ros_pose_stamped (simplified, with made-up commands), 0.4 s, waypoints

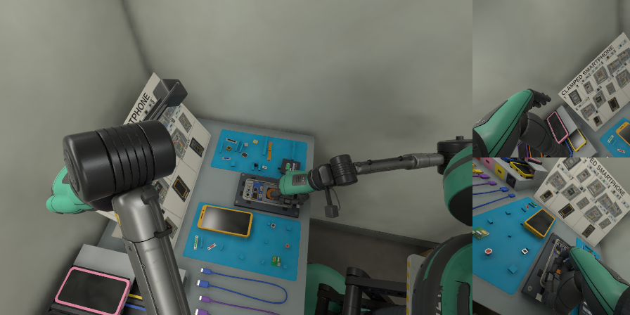R 352 -231 875, 0 1 -100, 99 15 0, 8, tips 18 30 107, 18 62 108, 7 44 65, -10 42 57, -22 41 52. L 603 40 1253, 0 0 -100, -100 0 0, 96, tips 15 12 123, 21 -106 124, 4 -106 125, -13 -107 122, -28 -104 102. Base. Camera 377 127 1617, 20 -51 -84, -94 -35 -1
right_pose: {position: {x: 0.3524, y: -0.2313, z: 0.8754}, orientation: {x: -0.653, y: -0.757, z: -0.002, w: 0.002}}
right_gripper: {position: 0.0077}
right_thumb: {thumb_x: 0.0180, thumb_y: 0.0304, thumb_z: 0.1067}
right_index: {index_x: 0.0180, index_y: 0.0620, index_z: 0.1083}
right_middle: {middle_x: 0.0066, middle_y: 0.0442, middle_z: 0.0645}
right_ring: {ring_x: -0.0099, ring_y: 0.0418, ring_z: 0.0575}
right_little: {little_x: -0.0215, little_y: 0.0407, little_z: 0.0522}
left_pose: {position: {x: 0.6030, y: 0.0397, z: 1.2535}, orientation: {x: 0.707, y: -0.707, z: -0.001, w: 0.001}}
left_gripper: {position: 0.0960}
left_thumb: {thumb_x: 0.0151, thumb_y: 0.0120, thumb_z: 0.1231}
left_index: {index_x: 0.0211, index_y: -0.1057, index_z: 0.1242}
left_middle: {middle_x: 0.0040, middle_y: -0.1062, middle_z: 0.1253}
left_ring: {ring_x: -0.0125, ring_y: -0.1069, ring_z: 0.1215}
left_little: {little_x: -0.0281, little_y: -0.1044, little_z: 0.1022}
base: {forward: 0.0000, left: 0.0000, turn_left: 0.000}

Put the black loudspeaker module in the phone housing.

right_pose: {position: {x: 0.3528, y: -0.2316, z: 0.8711}, orientation: {x: -0.652, y: -0.758, z: -0.001, w: 0.002}}
right_gripper: {position: 0.0000}
right_thumb: {thumb_x: 0.0177, thumb_y: 0.0325, thumb_z: 0.1050}
right_index: {index_x: 0.0189, index_y: 0.0572, index_z: 0.1066}
right_middle: {middle_x: 0.0066, middle_y: 0.0443, middle_z: 0.0644}
right_ring: {ring_x: -0.0101, ring_y: 0.0413, ring_z: 0.0579}
right_little: {little_x: -0.0210, little_y: 0.0404, little_z: 0.0528}
left_pose: {position: {x: 0.6030, y: 0.0398, z: 1.2534}, orientation: {x: 0.707, y: -0.707, z: -0.002, w: 0.001}}
base: {forward: 0.0001, left: 0.0000, turn_left: 0.000}
